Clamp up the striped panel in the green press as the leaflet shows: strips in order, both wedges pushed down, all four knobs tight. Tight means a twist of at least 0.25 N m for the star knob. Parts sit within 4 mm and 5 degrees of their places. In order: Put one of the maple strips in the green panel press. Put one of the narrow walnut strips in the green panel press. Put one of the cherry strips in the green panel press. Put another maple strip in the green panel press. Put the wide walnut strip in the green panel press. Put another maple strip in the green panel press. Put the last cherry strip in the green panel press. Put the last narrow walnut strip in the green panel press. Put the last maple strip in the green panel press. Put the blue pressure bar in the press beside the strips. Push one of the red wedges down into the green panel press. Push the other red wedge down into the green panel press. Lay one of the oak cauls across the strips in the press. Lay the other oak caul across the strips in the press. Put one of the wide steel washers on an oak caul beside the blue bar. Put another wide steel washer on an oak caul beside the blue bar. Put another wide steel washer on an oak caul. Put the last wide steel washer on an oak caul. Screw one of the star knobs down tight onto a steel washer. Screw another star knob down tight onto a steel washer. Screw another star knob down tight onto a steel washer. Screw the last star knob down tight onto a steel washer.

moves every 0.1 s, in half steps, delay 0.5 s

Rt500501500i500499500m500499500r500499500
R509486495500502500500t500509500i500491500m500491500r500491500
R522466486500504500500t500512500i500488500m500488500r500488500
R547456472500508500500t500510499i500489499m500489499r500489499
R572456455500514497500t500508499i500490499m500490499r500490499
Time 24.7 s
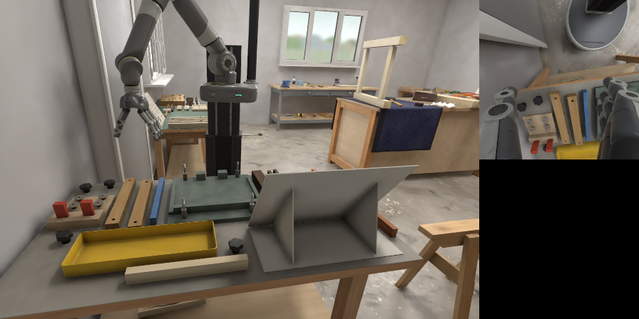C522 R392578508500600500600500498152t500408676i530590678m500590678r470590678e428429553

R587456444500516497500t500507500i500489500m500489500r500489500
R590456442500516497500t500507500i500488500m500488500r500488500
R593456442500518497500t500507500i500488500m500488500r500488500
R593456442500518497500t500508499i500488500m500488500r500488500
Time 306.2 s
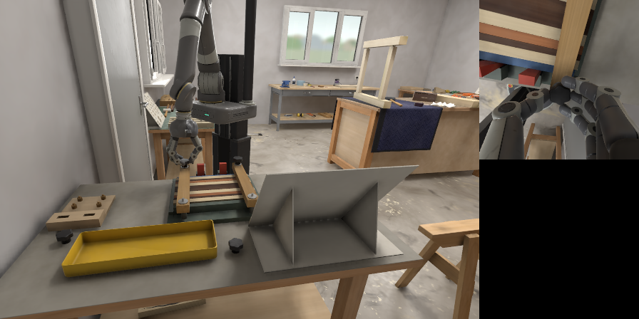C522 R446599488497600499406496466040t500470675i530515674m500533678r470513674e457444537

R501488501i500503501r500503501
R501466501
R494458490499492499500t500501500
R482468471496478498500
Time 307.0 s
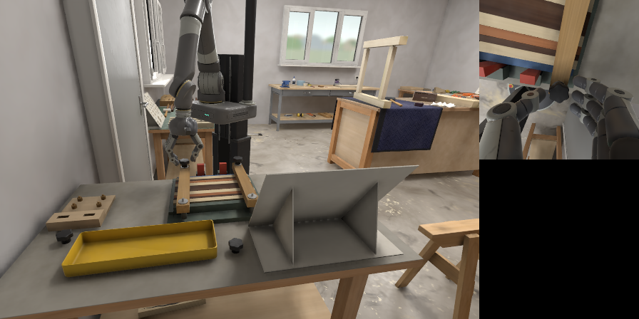C522 R446594487497600499406496466049t500463676i530534678m500534678r470534678e457442542

R448482412488436487500
R447482410488434487500
R447484410490434485500
R450484413492438485500
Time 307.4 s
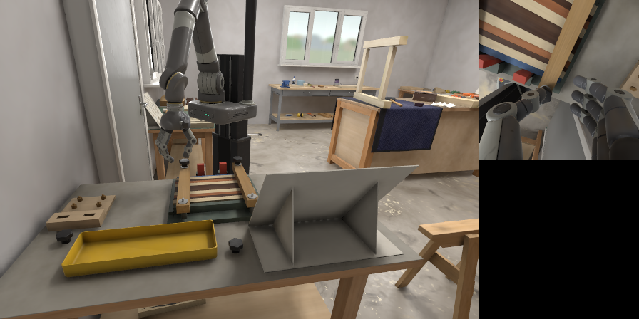C522 R438589473501600491423495436048t500463676i530534678m500534678r470534678e447444541

R452486416492442485500
R458488425495448486500
R461488435498454489500
R473492449498466491500
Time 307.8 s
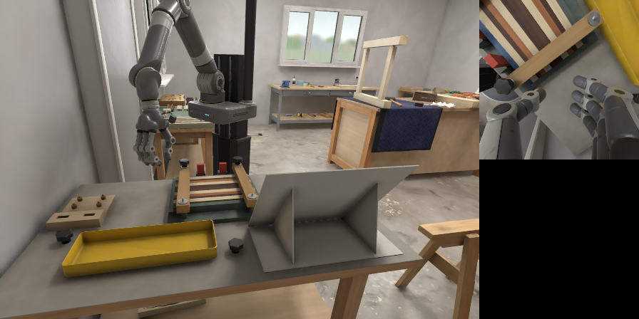C522 R427584454516598488464494407048t500463676i530534678m500534678r470534678e428454534

R490498474499484496500
hold
hold
R500500503
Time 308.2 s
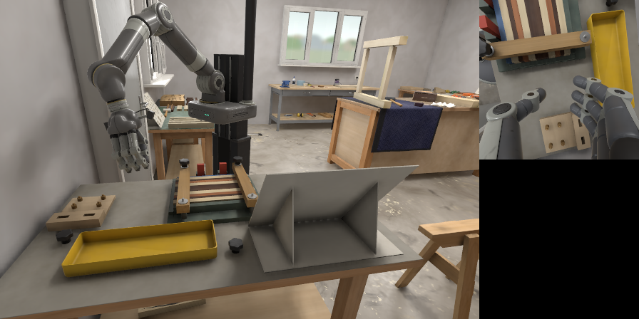C522 R417581436531595495506493400048t500463676i530534678m500534678r470534678e415472524

R499500501500500500500
hold
B502500506
B507500519
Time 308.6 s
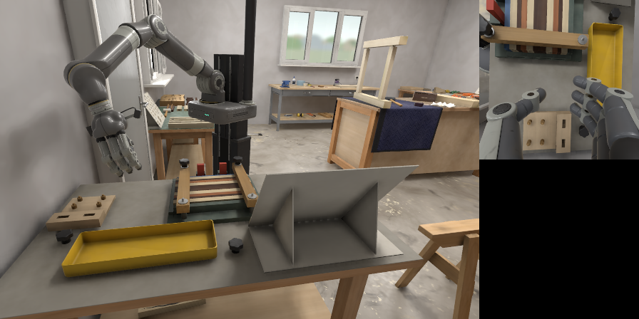C522 R415580431534594498517492402048t500463676i530534678m500534678r470534678e414476521

R503502497 B512500533
B517501545
R503500497 B520501555
B523501562
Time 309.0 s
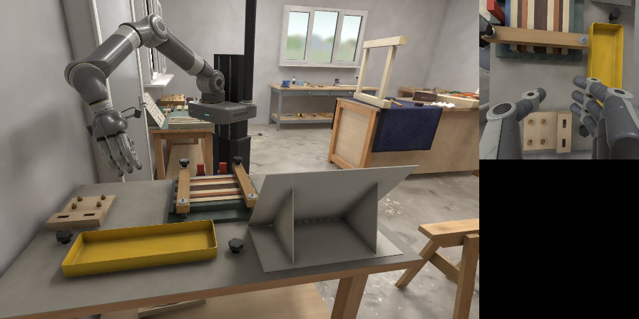C522 R415580431534594498518492402048t500463676i530534678m500534678r470534678e414476520

B526502568
B527502572
R503500500 B526502570
B525502567
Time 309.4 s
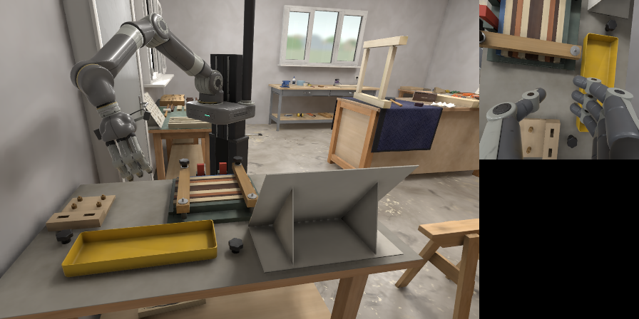C522 R434580419534594503531491405048t500463676i530534678m500534678r470534678e420476507

B523501561
B520501553
R497500500 B517501545
B512501533
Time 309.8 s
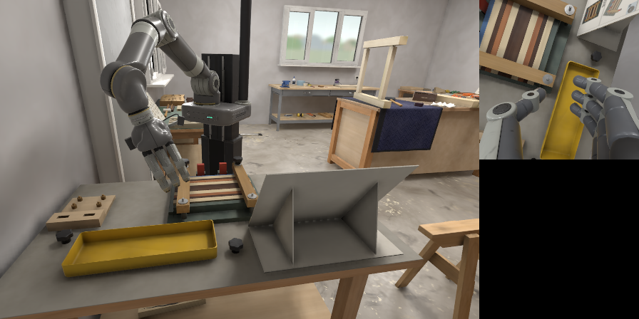C522 R467580405533594510551492414048t500463676i530534678m500534678r470534678e434476488

R497500500 B507500518
hold
R496498501
hold
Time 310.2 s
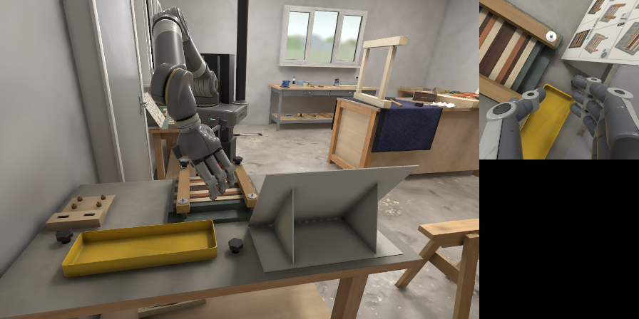C522 R492580400531594515563492423048t500463676i530534678m500534678r470534678e448476476

hold
hold
hold
R500472500
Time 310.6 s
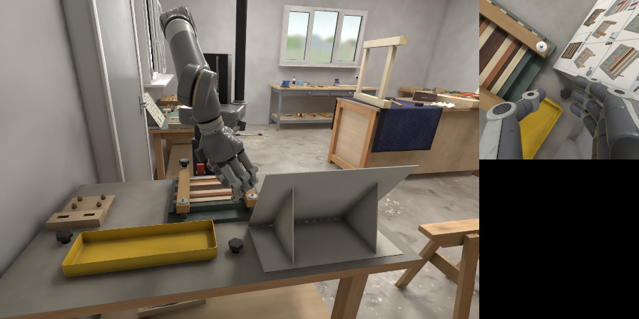C522 R499580399530594517567492426048t500463676i530534678m500534678r470534678e450476474

R500448494
R504454475
R510482454
R512520444
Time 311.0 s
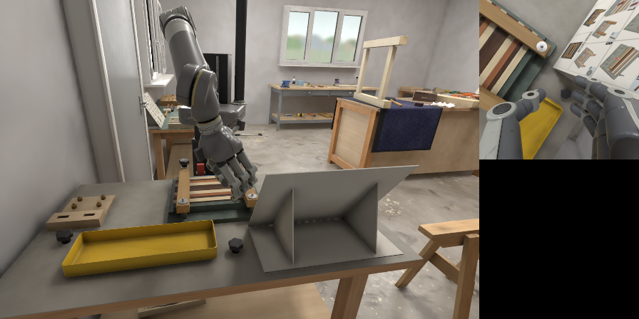C522 R499580399530594516567492426048t500463676i530534678m500534678r470534678e450476474

R510552451
R504578475
R500594492
R500602500
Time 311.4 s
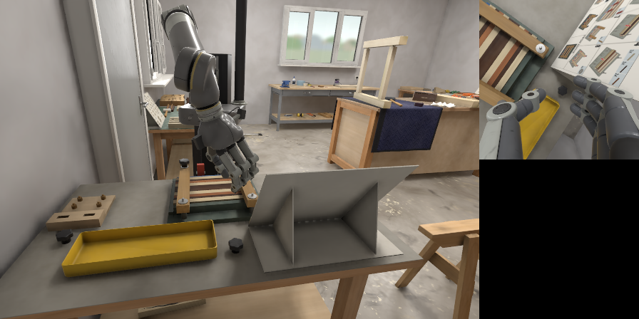C522 R500572392530594516567492426048t500463676i530534678m500534678r470534678e453478473

R501598501
R501576501
R501550501
R500528500
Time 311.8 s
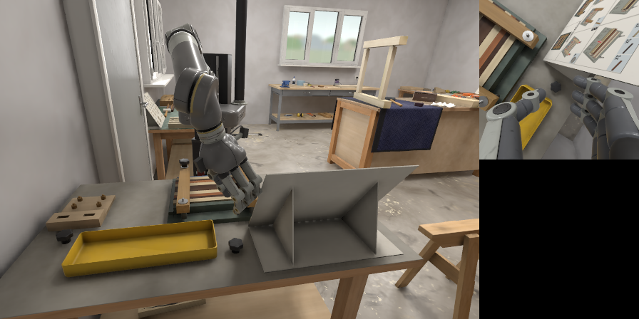C522 R501590387530594517567492426048t500463676i530534678m500534678r470534678e456492466

R500516500
hold
R499502501
hold
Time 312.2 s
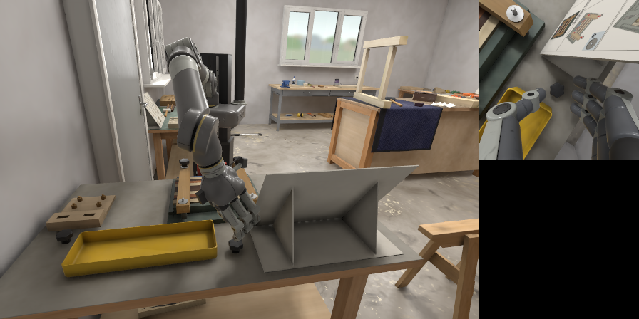C522 R502604387530594517567492426048t500463676i530534678m500534678r470534678e456501463

hold
hold
R500522500500504500500
R499542501
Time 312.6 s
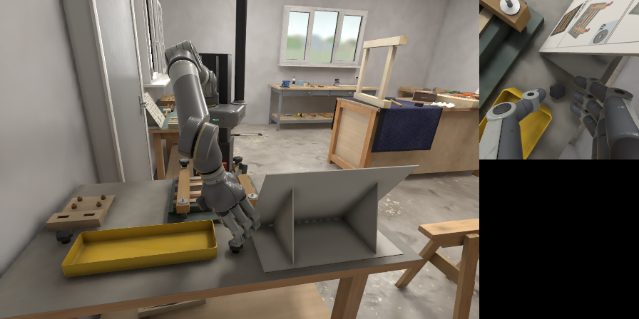C522 R501607387530594517567492426048t500463676i530534678m500534678r470534678e456502462

R499550501500502500500
R500542500
R501534501
R500524500
R499514499
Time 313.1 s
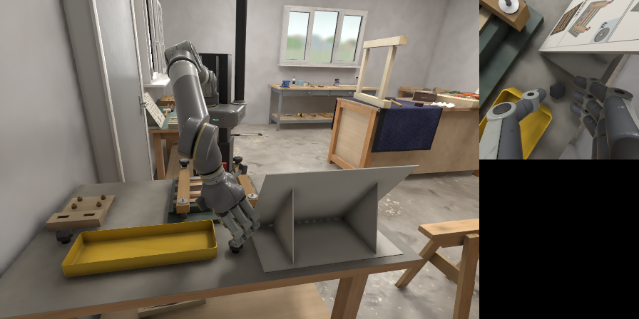C522 R501610387530594516566492425048t500463676i530534678m500534678r470534678e456504462

hold
hold
hold
hold
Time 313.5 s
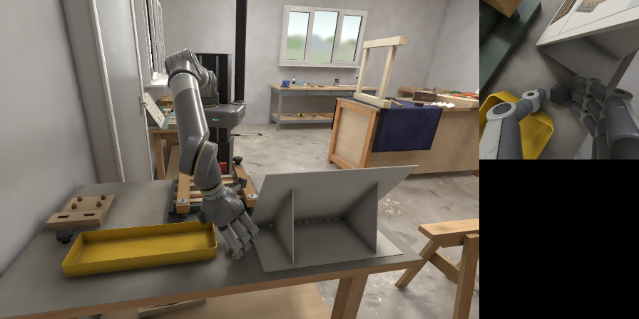C522 R501619387530594516565492425048t500463676i530534678m500534678r470534678e456509461

Rt500504500i500496500m500496500r500495500
Rt500505500i500495500m500495500
Rt500505500m500495500r500495500
Rt500505500i500495500m500495500r500495500
Rt500505500i500496500m500495500
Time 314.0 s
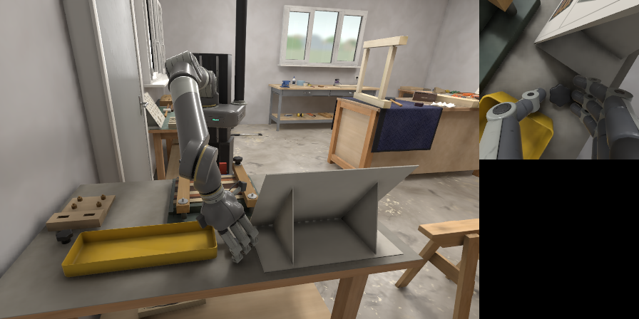C522 R501620387530594516565492425048t500463676i530534678m500534678r470534678e456510461

Rt500506498m500497499r500497499
Rt500514496i500494499m500493498r500494498
Rt500518493i500492497m500489496r500491497
Rt500514495i500494498m500489497r500494498
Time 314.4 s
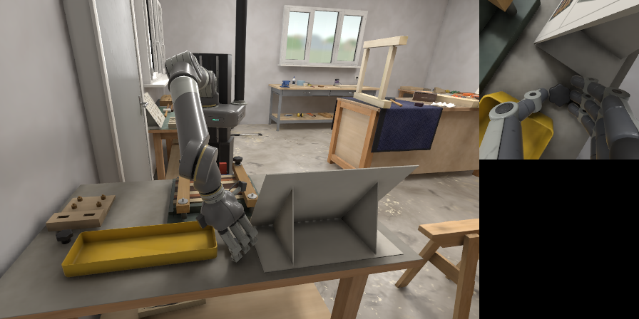C522 R501620387530594516565492425037t500468676i530529678m500529678r470528678e456510461

Rt500511497i500496499m500487497r500496499
Rt500507499i500500501m500487498r500499501
Rt500505499i500501501m500488497r500501501
Rt500503500i500503501m500489498r500502501
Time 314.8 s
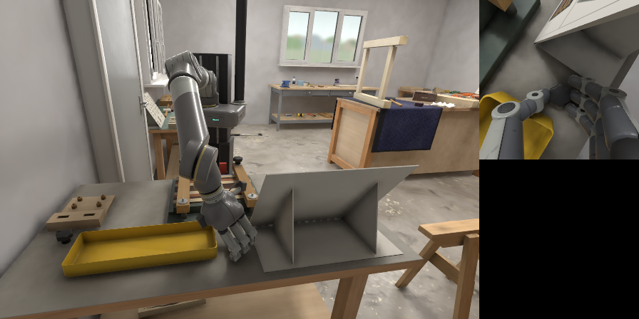C522 R501620387530594516565492425033t500474675i530522677m500530678r470521676e456510461

R500494500t500501500i500504501m500491498r500504501
R500462500t500499500i500504501m500492498r500504501
R500426500i500503501r500504501
R499400501i500502501m500494499
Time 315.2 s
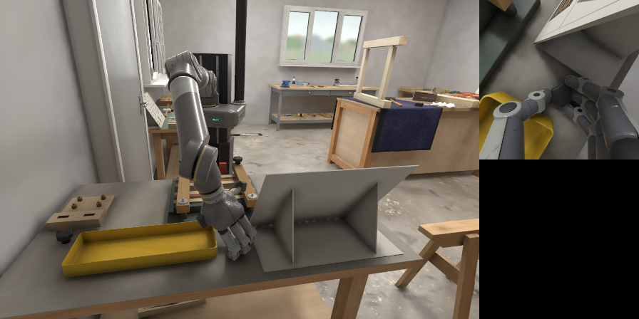C522 R501620387530594516565492425033t500475675i530520676m500531679r470519676e456510461

R500388503501500499500i500501500m500493498
R500382500t500505499r500499500
R500384503i500499499m500493498
R504384510500490500500t500507498
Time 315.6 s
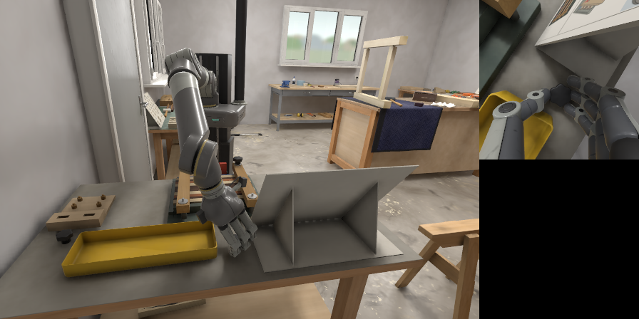C522 R501609387530594515565491425035t500471676i530524678m500529678r470523677e456504462

R507390523501476501500i500499500r500499500
R516414545503456500500m500493498
R523442562503438500500t500505499m500492498
R527472572501430501500
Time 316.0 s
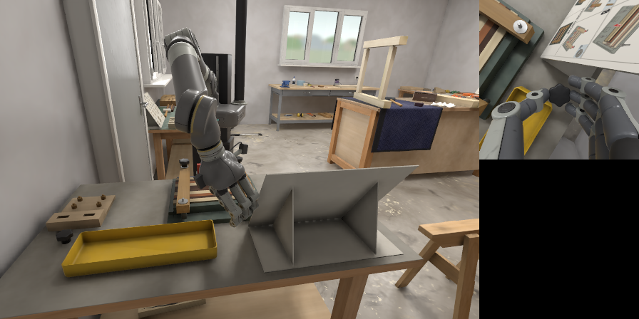C522 R501583387531594515566491425034t500471676i530524677m500528678r470523677e455489467

R527490575501428501500m500493499
R527498575503428500500t500504499m500494499
R527502575503428500500i500501500r500501500e518480514
R527506575501428501500t500503499e517478517
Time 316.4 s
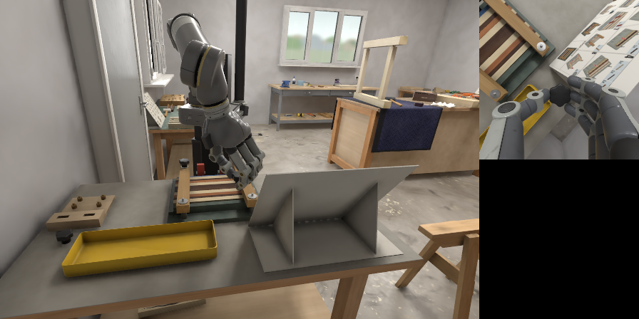C522 R504566396524594524585491448034t500472676i530523677m500529678r470522677e458480472

R527514575501428501500t500502499
R524544569501436501500
R519574555501450501500t500503499m500493498
R509576532500470500500t500506499i500499500m500493498r500499500
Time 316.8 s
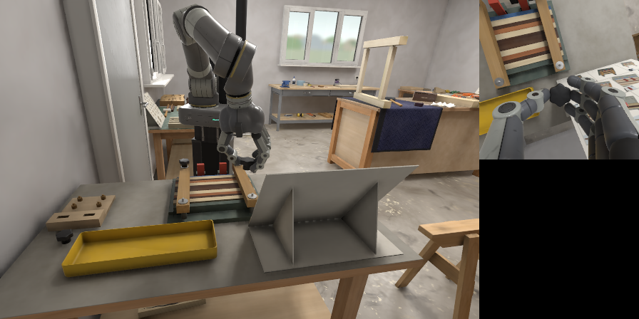C522 R510565413508594533600491500034t500472676i530523677m500529679r470522677e462473476

R504558510500488500500t500507499m500492498
R500534503t500507498
R500518500i500499500m500493499
R500508500t500504499
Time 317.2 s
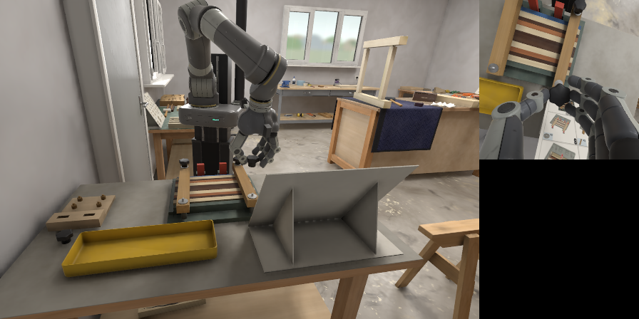C522 R515577429491594533587492549034t500471676i530524677m500528678r470523677e466471478

Rt500503499i500501500m500494498r500501500
Rt500502500m500494498
hold
Rr500501500
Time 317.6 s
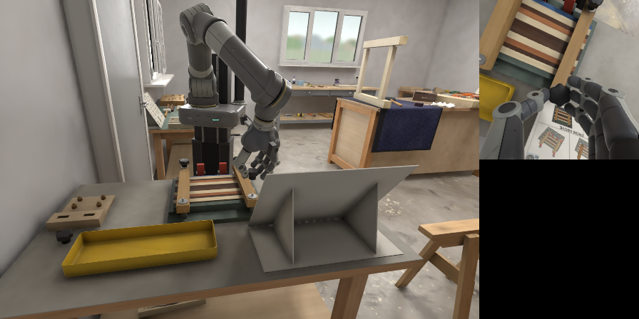C522 R515584429489594533586492551034t500472676i530523677m500529679r470522677e467474476

hold
hold
hold
hold
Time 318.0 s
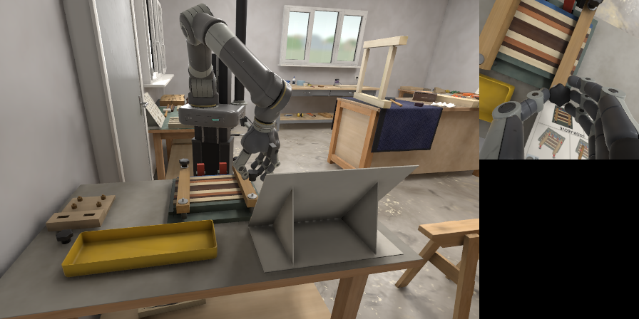C522 R515584430490594532586492551035t500471676i530524677m500529678r470523677e467474476

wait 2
R501526499
R503552497
R503554497503498500500
R501542499
R500526497
R499514499
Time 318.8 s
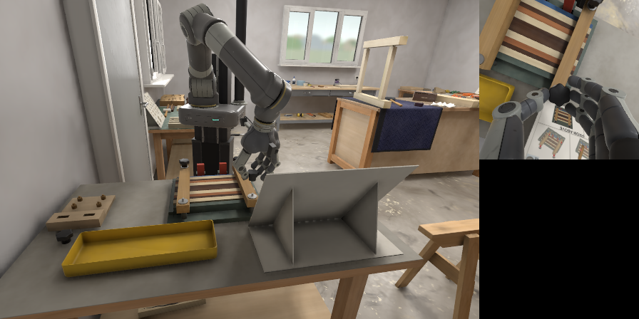C522 R515585429490594532586492551035t500471676i530524677m500528678r470523677e467476475

R500510500
R499510501499508501500
R496506501499546501500
R493500501500586500500
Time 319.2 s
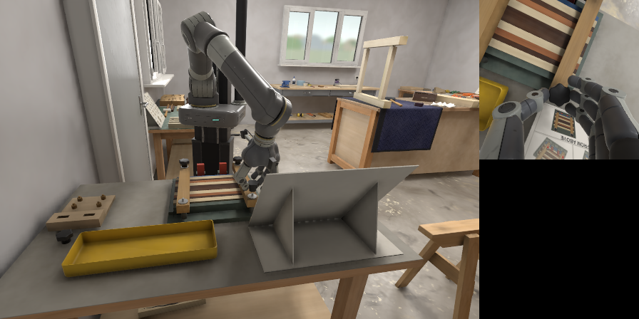C522 R515596429489593534585491552035t500471676i530524677m500528678r470523677e468482471

R491500502500602497500
R491500502500598497500
R494500502501562499500
R499500501500522500500
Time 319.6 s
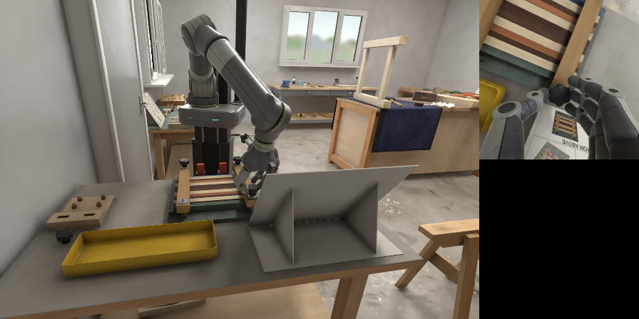C522 R515598429494594534592493538034t500471676i530524677m500528678r470524677e467482471

R500500500
hold
R500498500499500499500t500501499m500496499
R501496501489502499500t500501500m500499500
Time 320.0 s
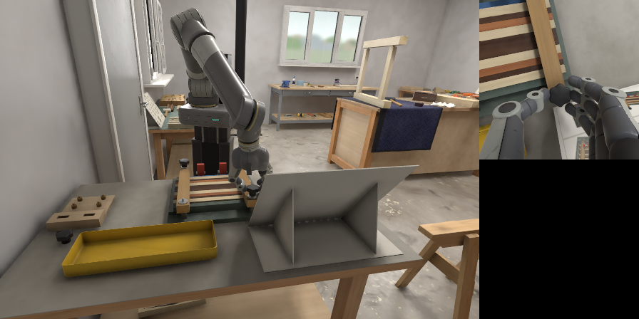C522 R514598429516594531596492474035t500472676i530524677m500530678r470524677e457476474

R505492509474502501500t500499500i500501500m500501500r500501500
R520492528469498501500t500498500i500503500m500502500r500503500
R539494543470492500500t500497500i500504500m500504500r500504500
R558496532470490500500t500497500i500505500m500505500r500505500
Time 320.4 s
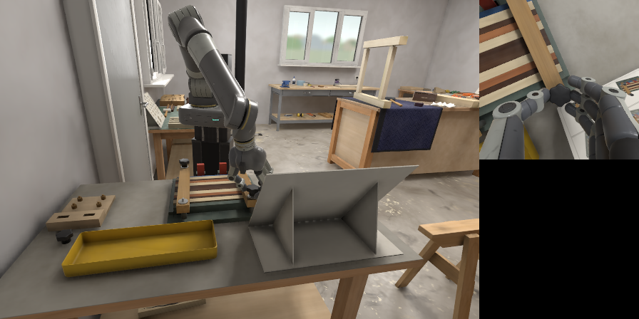C522 R515598429517594531596492473035t500471676i530524677m500529678r470524677e457476474

R570496510470492500500t500494499i500508500m500506499r500509500
R566496484482492500500t500496499m500503500
R550496460494490500500t500498499i500505501m500501500
R520500445499488499500t500500499
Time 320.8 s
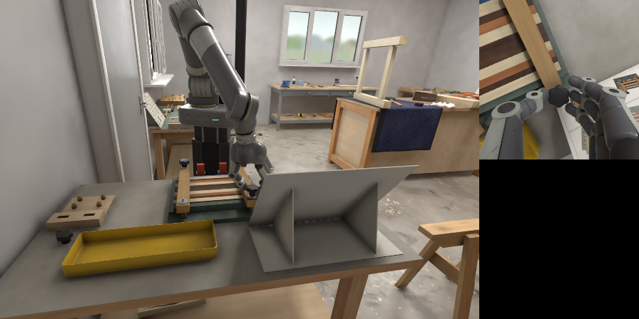C522 R518597434516598511596487477041t500467677i530526677m500531679r470526678e459464483

R491502441499488499500
R462502454499490499500
R442504471500490500500
R434504498500490500500t500494501
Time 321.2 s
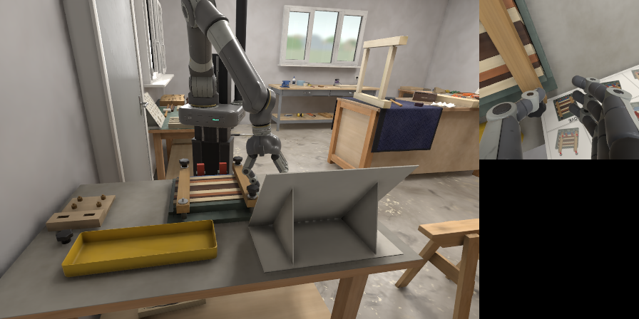C522 R531596434516599498597484484052t500461676i530533678m500536678r470534678e468463485

R436504525500492500500t500493502
R453500547500492500500t500493502
R478500560501490499500e475478520
R508502557501492501500e492482515
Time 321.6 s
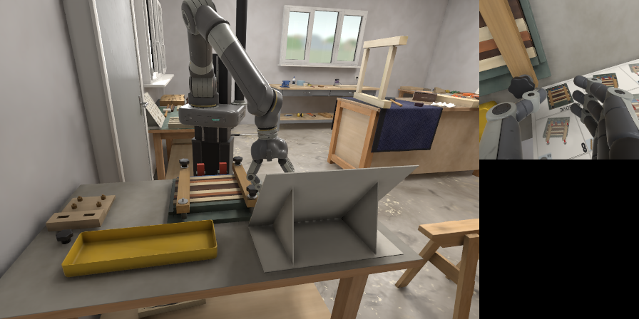C522 R527596422516599499598484493047t500466674i530535678m500536678r470535678e464467481

R531502547501492501500t500501500e515488511
R551500530500490500500t500503500
R562500512500490500500
R559500485500490500500t500506499
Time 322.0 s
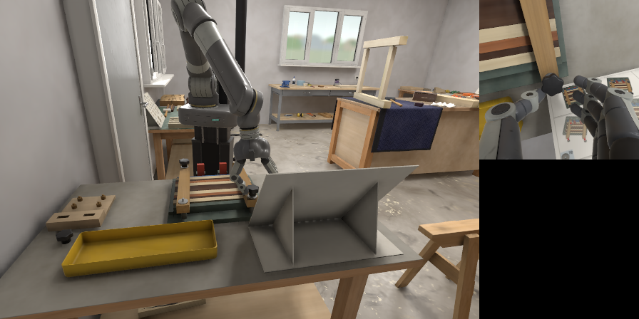C522 R517596429517599499599483499053t500459676i530535678m500536678r470535678e456462485

R546500462500490500500t500506499
R520500445500490500500
R491502441500490500500
R465502451499490499500t500499500
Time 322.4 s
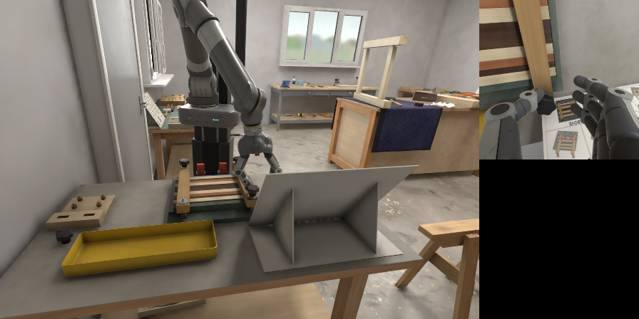C522 R524597438516599501598484506055t500458677i530535678m500536678r470535678e462461486

R444502467500490497500t500497500
R433502490501492499500t500495501
R432502517501492501500t500492502
R449502545501492501500t500492502
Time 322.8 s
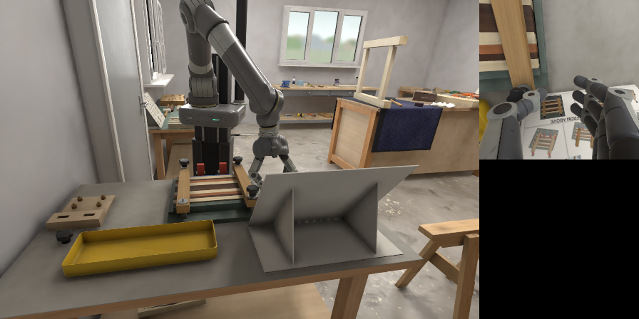C522 R533597430515599502598484513047t500466675i530535678m500536678r470535678e465467481

R474502561500492500500t500494501
R502500560500492500500t500497500
R528500553503492500500
R548500535501492501500t500502500
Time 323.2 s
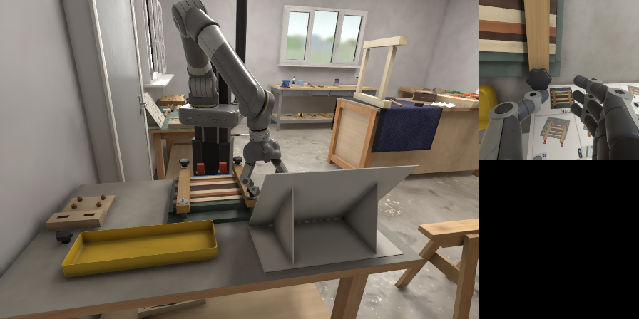C522 R522596424516599503596484521045t500467675i530535678m500536678r470535678e456467481

R559500515500490500500
R557500489500490500500t500505499
R546500464500490500500t500505499
R520502445500490500500t500503499
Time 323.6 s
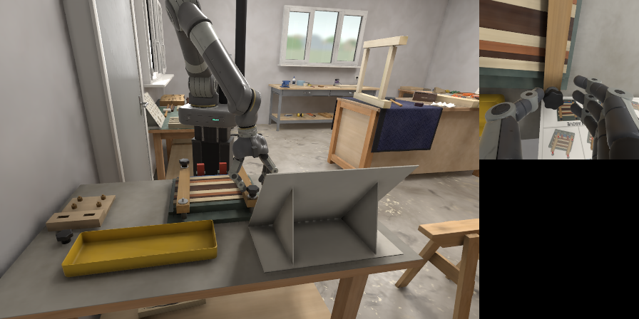C522 R518597437516599504595484527054t500459676i530535678m500536678r470535678e455462485

R498502443501490499500
R491502463
R492502485t500497501
Rt500496501
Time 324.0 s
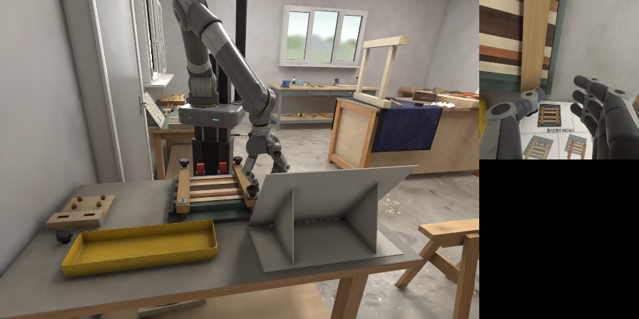C522 R530597439515599506593484533050t500462676i530535678m500536678r470535678e462465482

Rt500495501
R492502494t500495501
R471502483499496499500t500494501
R449502476500492500500
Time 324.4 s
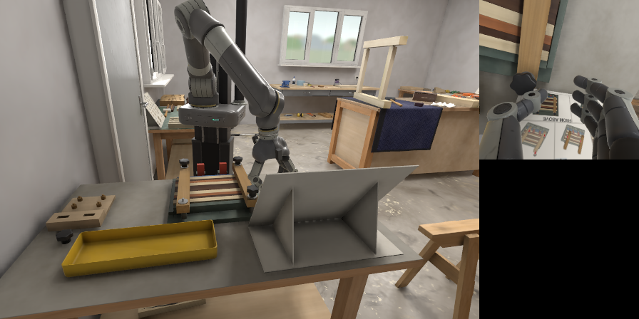C522 R531597430515599507591484538046t500466675i530535678m500536678r470535678e462470479

R433502490500492500500t500493502
R433502512500492500500
R450500540500492500500t500494501
R473500554500492500500t500497500
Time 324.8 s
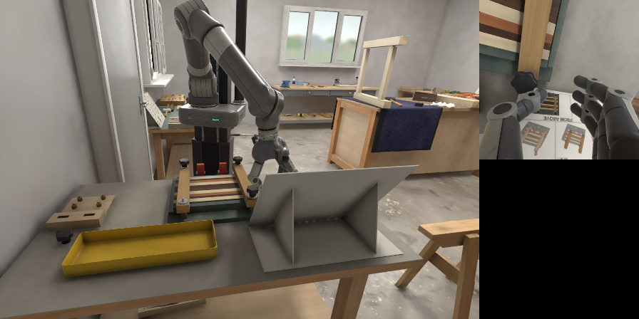C522 R530597429515599506590484540047t500466675i530535678m500536678r470535678e461470478

R500500557501492501500t500501500
R524500554501492501500t500503499
R546500540500492500500t500505499
R560500522501490499500t500506499
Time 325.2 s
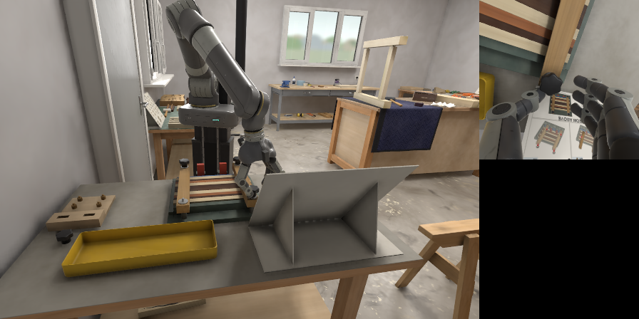C522 R517597430515599507587484546054t500459677i530535678m500536678r470535678e452467481

R558498494501490499500t500506499
R550498466500490500500t500505499
R526502448500490500500
R499502442500490500500
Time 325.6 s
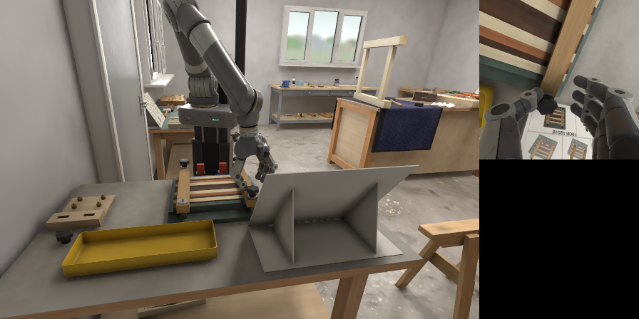C522 R520597442514599508584484552054t500458677i530535678m500536678r470535678e454463484

R471502446500490500500t500497501
R450502456499490499500t500495501
R433504479500490500500t500492502
R430502506500492500500t500491502
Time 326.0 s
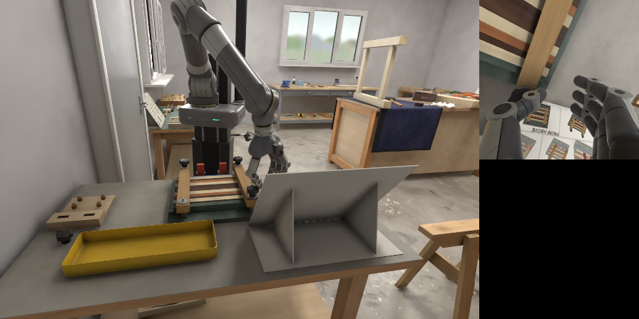C522 R530597439513599510581484557047t500466675i530535678m500536678r470535678e460468480

R441502539503494500500t500493501
R467498553500492500500t500496500
R497500559501492501500t500499500
R522502558501492501500t500501500
